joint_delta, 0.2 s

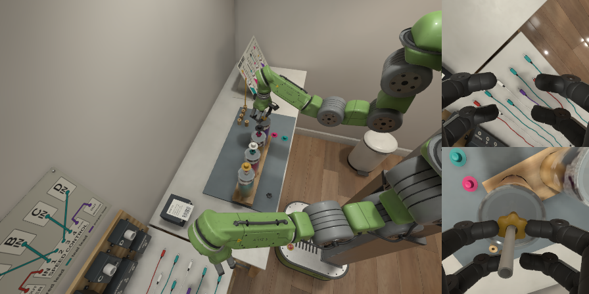R joints 9 -10 70 53 119 149 45, 508 -261 238, 0 0 -100, 41 91 0, 22, tips 19 -22 130, 18 16 130, -18 11 128, -18 -11 128. L joints 27 -4 86 32 63 -151 -9, 485 406 305, 0 0 -100, -71 71 0, 35, tips 18 25 130, 18 -25 130, -18 -25 130, -18 25 130. Torso joints 835. Base. Camera 388 485 1022, 27 -53 -81, -93 -34 -8

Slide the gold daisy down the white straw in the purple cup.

R500500500500500500500485t500502499i500497499m500500500r500500500 L500500500500500500500501t500500500i500500500m500500500r500500500 B500500500
